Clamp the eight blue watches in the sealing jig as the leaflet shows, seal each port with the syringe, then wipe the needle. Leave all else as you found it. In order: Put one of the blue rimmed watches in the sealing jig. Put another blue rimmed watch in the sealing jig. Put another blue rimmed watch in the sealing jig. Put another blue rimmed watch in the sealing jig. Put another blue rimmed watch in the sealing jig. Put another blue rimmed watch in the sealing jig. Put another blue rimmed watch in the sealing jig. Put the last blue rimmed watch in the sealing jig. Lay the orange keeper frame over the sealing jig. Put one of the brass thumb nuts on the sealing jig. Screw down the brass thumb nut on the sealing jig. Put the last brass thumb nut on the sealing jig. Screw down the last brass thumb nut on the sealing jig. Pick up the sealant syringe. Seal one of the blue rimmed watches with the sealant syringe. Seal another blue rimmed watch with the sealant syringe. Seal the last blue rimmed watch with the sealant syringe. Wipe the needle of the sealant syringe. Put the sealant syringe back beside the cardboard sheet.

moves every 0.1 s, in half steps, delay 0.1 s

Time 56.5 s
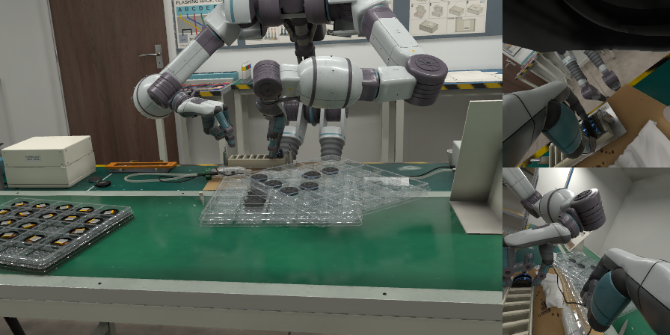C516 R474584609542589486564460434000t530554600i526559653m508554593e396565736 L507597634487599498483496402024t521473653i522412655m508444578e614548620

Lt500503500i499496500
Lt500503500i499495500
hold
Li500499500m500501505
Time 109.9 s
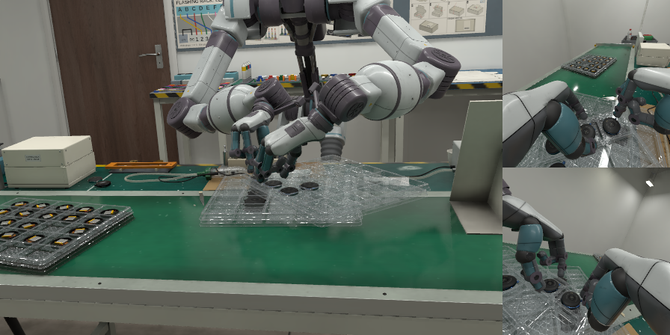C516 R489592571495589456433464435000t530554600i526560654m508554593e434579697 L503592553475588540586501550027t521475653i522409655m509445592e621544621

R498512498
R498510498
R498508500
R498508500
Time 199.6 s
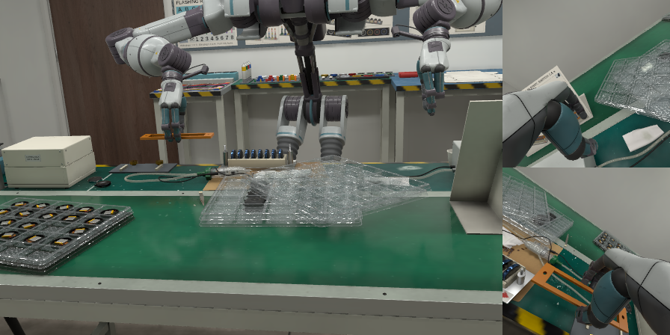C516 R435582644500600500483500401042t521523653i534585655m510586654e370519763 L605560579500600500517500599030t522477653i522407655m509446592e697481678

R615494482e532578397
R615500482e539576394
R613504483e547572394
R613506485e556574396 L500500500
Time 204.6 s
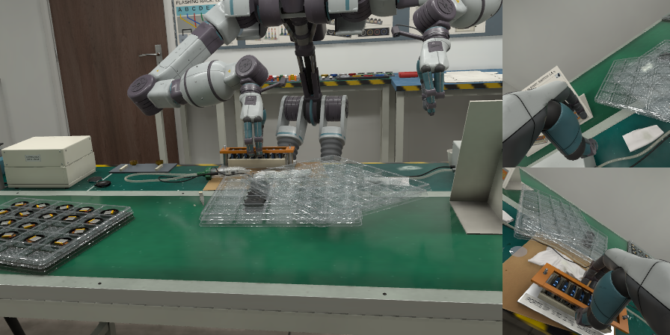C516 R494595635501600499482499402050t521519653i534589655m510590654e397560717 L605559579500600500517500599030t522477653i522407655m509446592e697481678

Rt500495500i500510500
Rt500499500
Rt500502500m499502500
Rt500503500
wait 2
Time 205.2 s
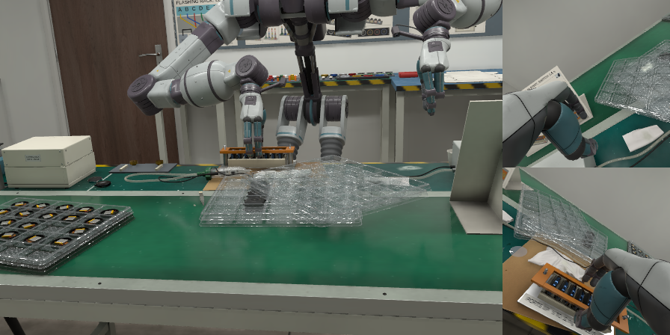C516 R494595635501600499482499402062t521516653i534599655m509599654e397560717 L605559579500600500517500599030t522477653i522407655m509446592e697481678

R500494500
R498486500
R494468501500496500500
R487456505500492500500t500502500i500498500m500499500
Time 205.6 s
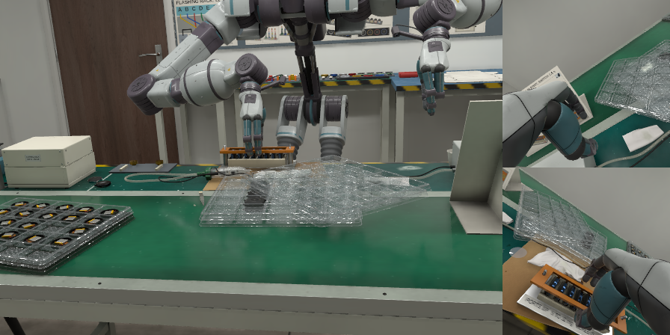C516 R493593635501600499482499402062t521517653i534599655m509599654e397559717 L605559579500600500517500599030t522477653i522407655m509446592e697481678

R462454512500478500500i500499500
R433462520500462500500t500508500i500496500m500497500
R404474528502448500500t500502500i500497500e416428626
R389484535502438500500t500504500i500495500m500496500e430438655
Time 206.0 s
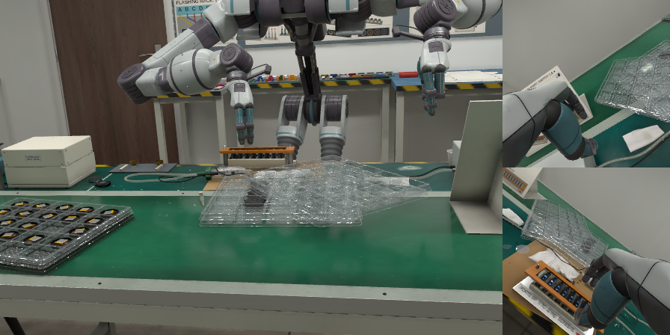C516 R484584637500600499502499400055t522521653i534597655m509597654e388550723 L606560579500600500517500599030t522477653i522407655m509446592e697481678

R385490538502436500500t500503500i500495500m500496500e435418648
R386490534500436500500i500495500m500496500
R394496530500440500500t500503500i500495500m500496500
R399500527500446498500t500503500i500495500m500496500e466398574
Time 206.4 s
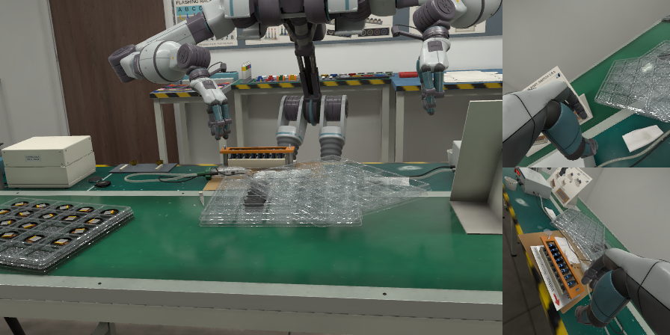C516 R461582645499600500546501411047t522524653i534591655m509593654e374533751 L605559579500600499517501599030t522477653i522407655m509446592e697481678

R403506526502448498500t500503500i500497500m500496500e476418560
R401510527502450498500t500503500m500496500
R403516526502448498500i500498500m500499500
R400520529502446500500t500509499i499495499m500497499
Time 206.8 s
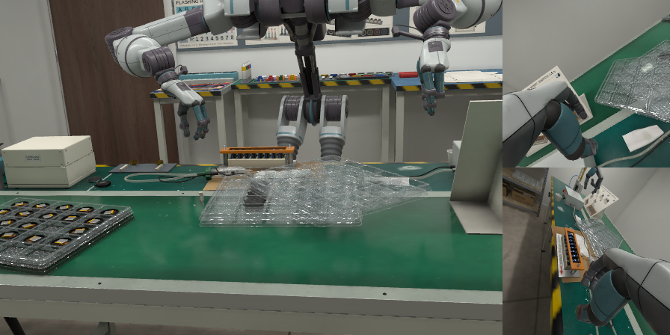C516 R441583651500600500575500434039t522528653i534587655m509588654e369516764 L605559579500600500517500599030t522477653i522407655m509446592e697481678

R396520530502444500500t499501500i500501500m500499500
R396524530502444500500m500500501
R404528528502448500500i500503501
R431536521502460500500
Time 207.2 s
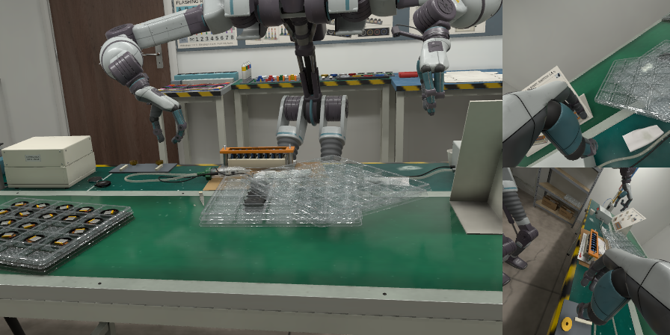C516 R420587657500600499595499468037t521530653i534587655m509587654e369512768 L605559579500600500517500599030t522477653i522407655m509446592e697481678

R459542510502476502500
R483538506
R492528502
R498516500
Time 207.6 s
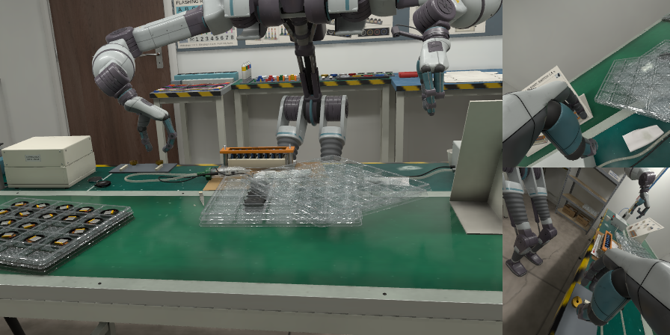C516 R412595659500600500599500483038t521529653i533587655m509588655e369516767 L605560579500600500517500599030t522477653i522407655m509446592e697481678

hold
hold
hold
R500506500t500501501i500499500m500499500
R500512498i500498500m500498500
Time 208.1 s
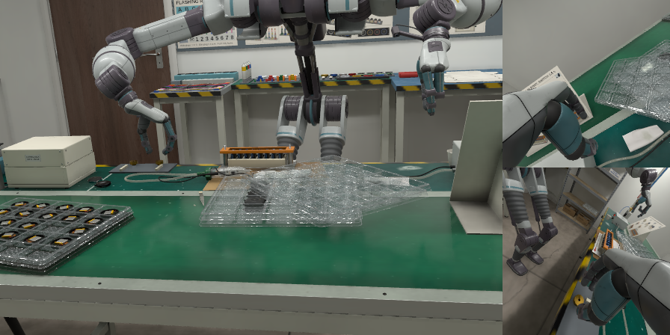C516 R412596659500600500599500483038t521529653i533587655m509588655e369516766 L605559579500600500517500599030t522477653i522407655m509446592e697481678

R500522498t501503499i500497499m500498499e500504492
R500528498t500501500i500499500m500499500
R500530498
R500528500t500501500i501500500m500499500
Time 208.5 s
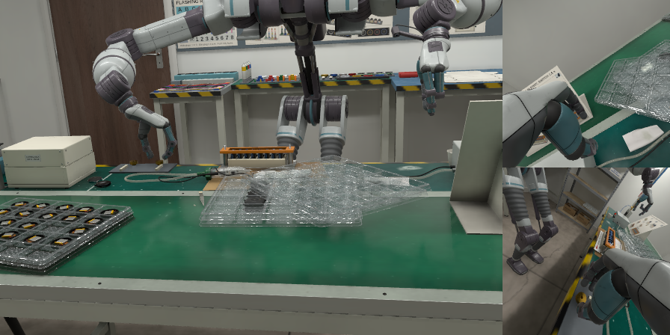C516 R412601659500600500599500483034t521531653i533585655m509586654e370517765 L605560579500600500517500599030t522477653i522407655m509446592e697481678

R498522500t500501500
R498516500t500502500i500498500m500498500
R500510500t500503500m500499500
R502508500t500501500
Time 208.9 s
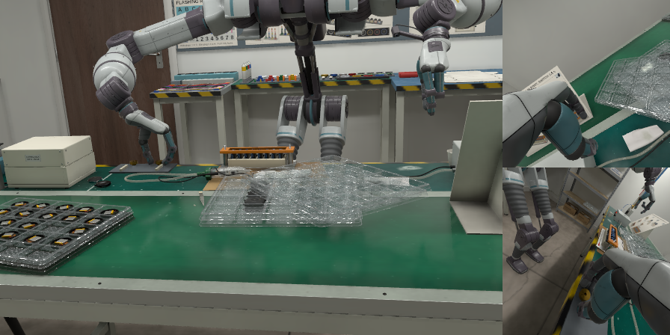C516 R412605659500600500599500483032t521532653i534584655m509584654e370520764 L605559579500600500517500599030t522477653i522407655m509446592e697481678

hold
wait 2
Rt500504500i500496500m500497500
Rt500506500i500494500m500495500
Rm501500500
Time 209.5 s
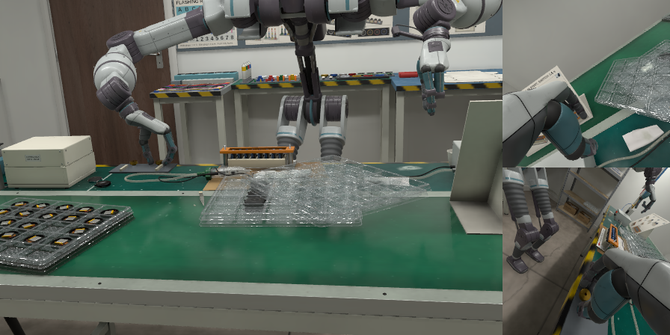C516 R412605659499600500598501483031t521532654i534583655m509584654e370520764 L605559579500600500517500599030t522477653i522407655m509446592e697481678

Rt500508499i500493499
Rt500508499i500494500m500502500
Rt500508499i500499500
Rt500508499
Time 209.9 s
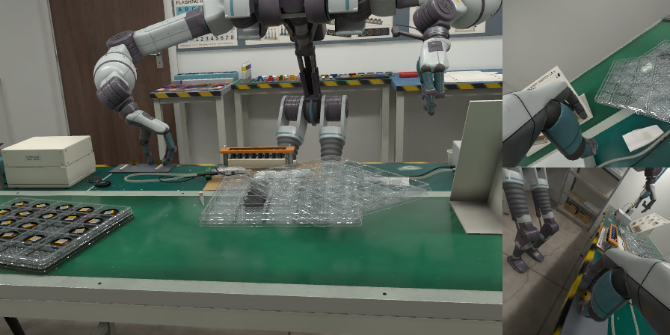C516 R412605659499600500598501483026t521533654i534577655m510584655e370520764 L605559579500600500517500599030t522477653i522407655m509446592e697481678

Rt500502499i500498499
Rt500506498i499494499m500497499
Rt501511497i499492498m500495498
Rt501514497i499492498m500494498
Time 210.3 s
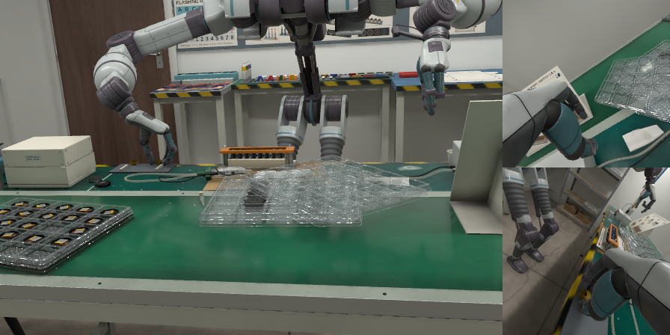C516 R412605659499600500598501483023t521536653i534576655m509583655e370520764 L605559579500600500517500599030t522477653i522407655m509446592e697481678

R498506500
hold
Rm500499500
hold
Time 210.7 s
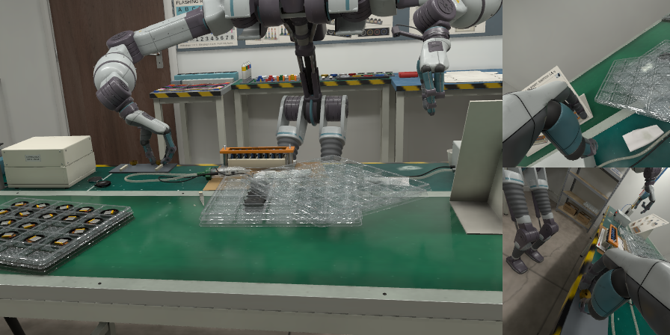C516 R412605659500600500598500483017t520540653i534575655m509579653e370520764 L605559579500600500517500599030t522477653i522407655m509446592e697481678

hold
R500502500
R502494500
R514472497t503510497i498491497
R527448492t504508498i498492498m499500500
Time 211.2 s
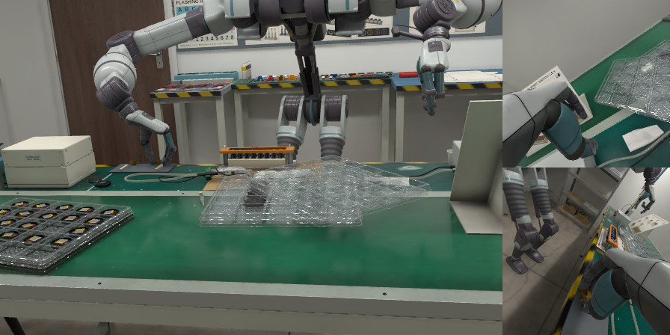C516 R412605659500600500598500483016t520540653i534575655m509579653e370520765 L605560579500600500517500599030t522477653i522407655m509446592e697481678

R547428488500498500500t504506498
R562420485500496500500i498493498m500501500
R584430481500490500500e499502464
R601446475500486500500t502506499i499494498e503518444
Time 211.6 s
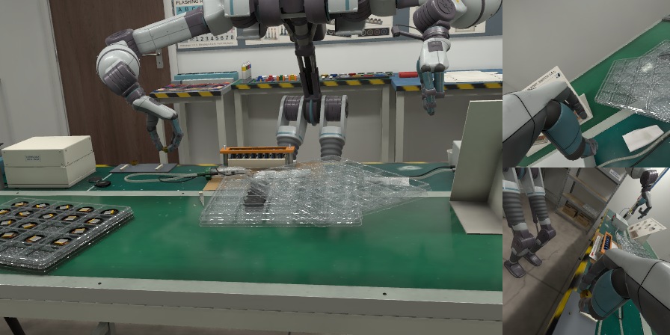C516 R421592657500600500599500484016t521540653i534574655m509580653e369518763 L605559579500600500517500599030t522477653i522407655m509446592e697481678

R614462470502482500500t502505499i499495498e510536422
R620470469502478498500t502503499e517544413
R625476470500478498500e523546403
R625478470500478498500t501503499i499496499e528544398
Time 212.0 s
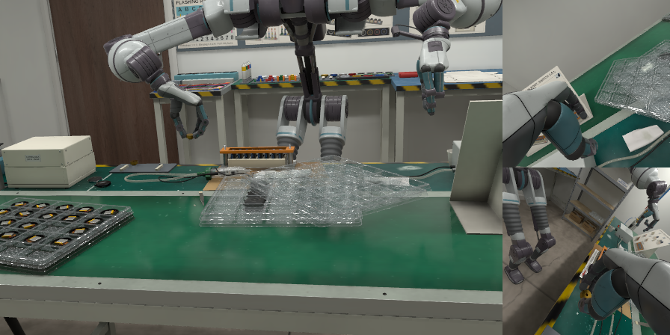C516 R444582651499600500600501497017t522540653i534574655m509580653e371524748 L605559579500600500517500599030t522477653i522407655m509446592e697481678

R626482470500478498500e536544390
R626486468500480498500e544542387
R626498470500480500500e552544387
R626502470500482500500t501505499e560542387
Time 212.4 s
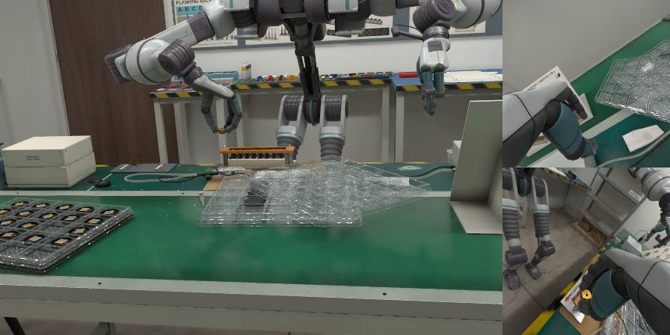C516 R470579645500600500599500512018t522539653i533574655m509580653e378533726 L605559579500600500517500599030t522477653i522407655m509446592e697481678

R628502467500482498500t501504500i500496499e567536388
R628504467500482498500t501505499
R625506470500482498500t501506499i499495498m500499500
R619508471498484500500t501508498i499494498
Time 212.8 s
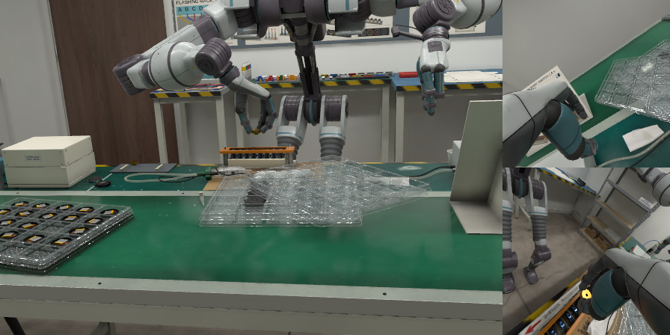C516 R496579638500600501597500525017t522539653i534574655m509580653e392541702 L605559579500600500517500599030t522477653i522407655m509446592e697481678

R594514479498488500500t501508498m500498500
R566522484500492498500t502509498i499493498m500498499
R531524492500496498500t502510498m500497499
R510520498i498492498
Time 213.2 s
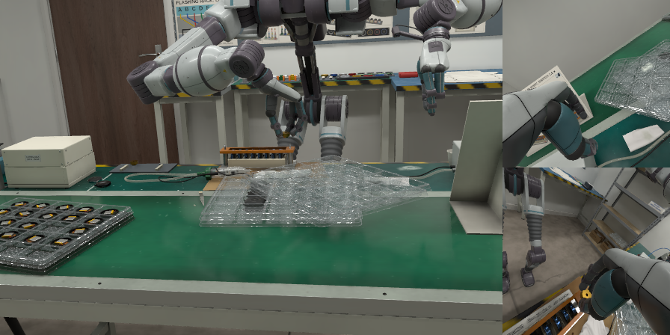C516 R517582633499600501594500534016t521540653i534574655m509580654e407546687 L606560579500600500517500599030t522477653i522407655m509446592e697481678

Rt502510497m500497499
hold
hold
hold
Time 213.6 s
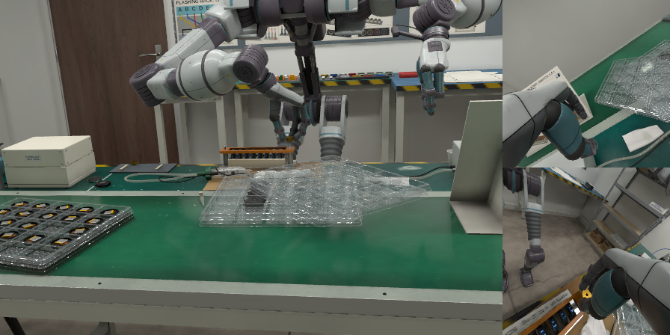C516 R518585633500600501594500535015t521541653i534574655m509580653e408547686 L605559579500600500517500599030t522477653i522407655m509446592e697481678

R499504496
R499506494e499494496
R499506494
hold
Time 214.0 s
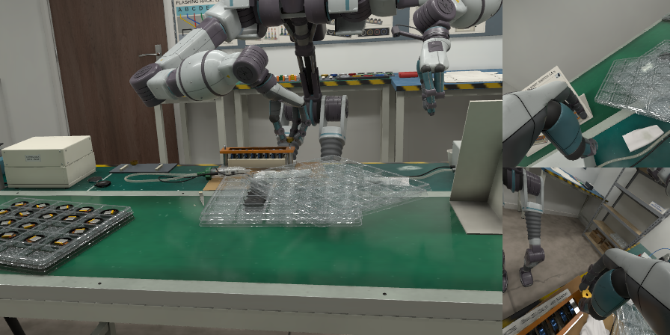C516 R518586632500600501594500535015t521541653i533574655m509580653e408547686 L605559579500600500517500599030t522477653i522407655m509446592e697481678

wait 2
R500500500
hold
R500504500
R500506500
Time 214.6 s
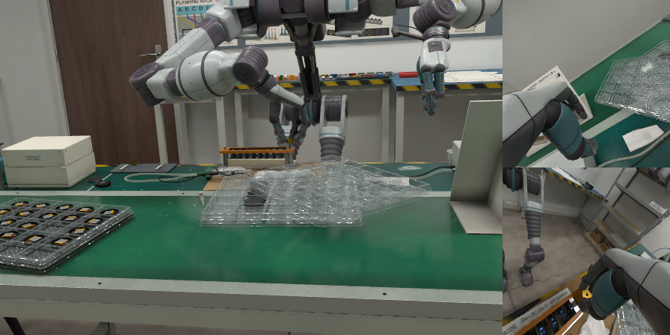C516 R518586632500600500594500535015t521541653i533574655m509580653e408547686 L605559579500600500517500599030t522477653i522407655m509446592e697481678

R500508500
R500510500
R500512500
R500510500
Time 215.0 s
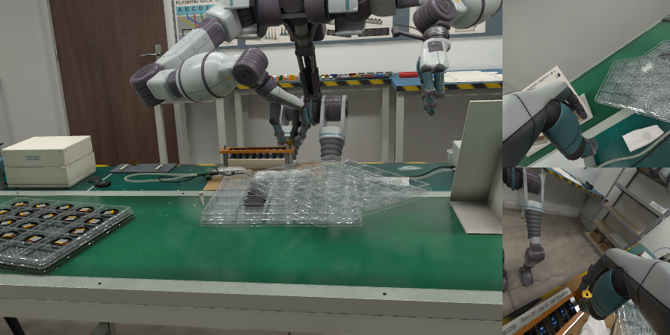C516 R518588632500600500594500535015t521541653i533574655m509579653e408547687 L605559579500600500517500599030t522477653i522407655m509446592e697481678

R500508500
R500508500
hold
R500500500
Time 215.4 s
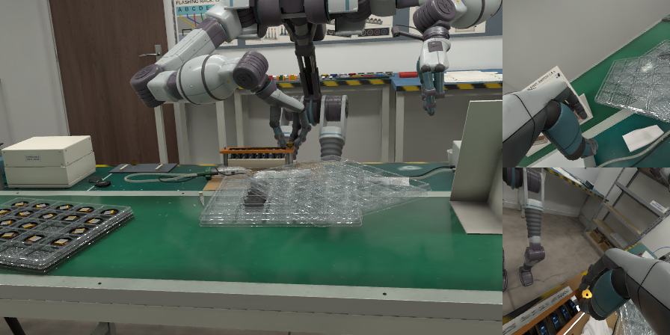C516 R518590632500600500594500535015t521540653i533573655m509579653e408548687 L605559579500600500517500599030t522477653i522407655m509446592e697481678

hold
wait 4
R500500500498526500500t503509498
R500500500498552500500t502508499i499493498
R500498502498568500500t502507499i499494498m499499500
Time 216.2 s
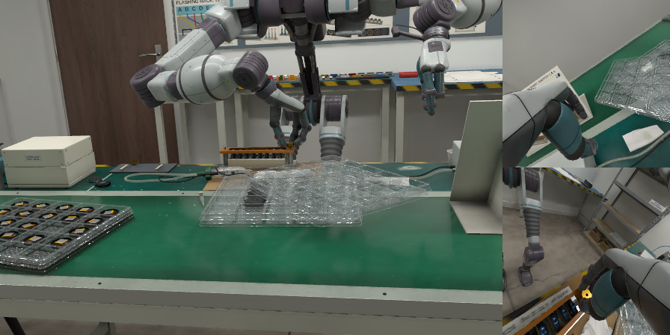C516 R518589632500600500596500529015t521540653i533573655m509579653e407549688 L605560579500600500517500599030t522477653i522407655m509446592e697481678

R500500500500574500500
R502500500500576498500t502506499i499494498m500499500
R502500500500576498500
R502500500498576500500
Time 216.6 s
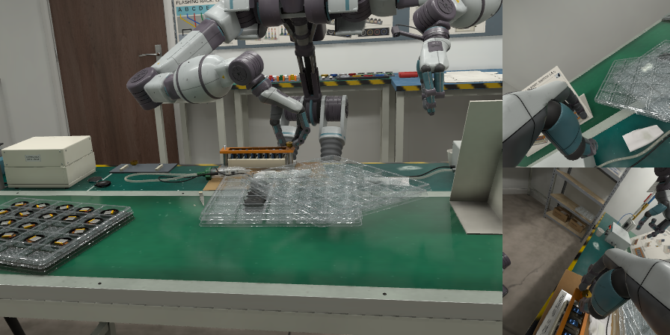C516 R518589632499600501598501478016t521540653i534573655m508579653e402552698 L605559579500600500517500599030t522477653i522407655m509446592e697481678

R502500500498578500500t502505498i499495498
R502500498498578500500m499500500
R502500498498576498500t502504499
R502500498498572500500t502505499
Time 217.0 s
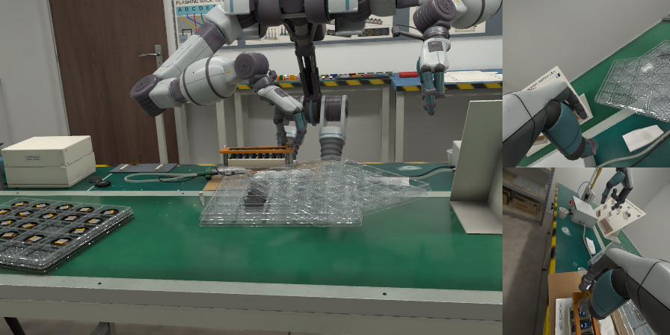C516 R518589632499600501571501430016t521540653i534573655m509579653e404560706 L605559579500600500517500599030t522477653i522407655m509446592e697481678

R500500498498564500500t501504499i499497499m501500500
R497498496498544502500t500501500i500499500m501500500
R495500497498522502500t499500500i500501500
R495500497498498502500t500499500m500501500e495492495
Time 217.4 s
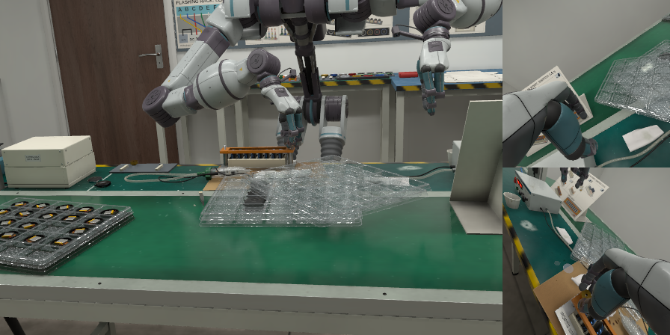C516 R519589632501600501535500406017t522539653i534574655m509579654e412570708 L606559579500600500517500599030t522477653i522407655m509446592e697481678

R498502498500476502500i500501500m499502500e476476495
R498502498500448502500t500500499i500501500
R498502500500424502500t500498499i500503499m500504500
R498500500500408500500t499495499i499508499m500506500
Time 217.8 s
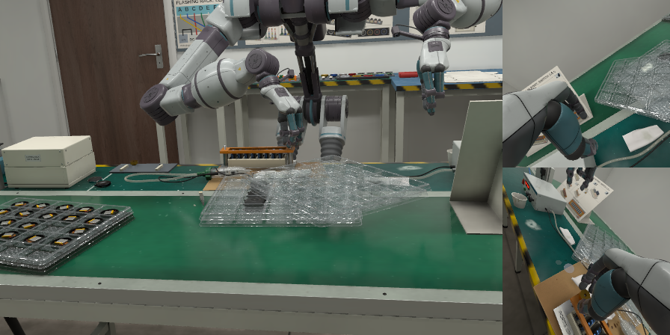C516 R518589631499600500548500412021t522537653i535576655m508581654e409566707 L605559579500600500517500599030t522477653i522407655m509446592e697481678

R500500500502404498500t499494500i499509499m501505501
R498500498502404498500t500497500i499507500m500502501
R500500498504402497500i500502501m501499501
R500498498504400497500m500498500
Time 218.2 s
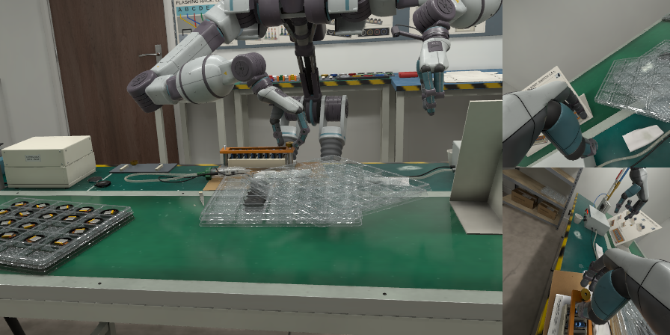C516 R518590631498600499591501460033t521532653i534585654m509586654e401553701 L605559579500600500517500599030t522477653i522407655m509446592e697481678

R502498498504400499500i500498500
R502498498502402500500t500503501i500498500m500497500
R502498500502404500500t500506501i500495500m500495500
R502498500502424500500i500495500m500495500
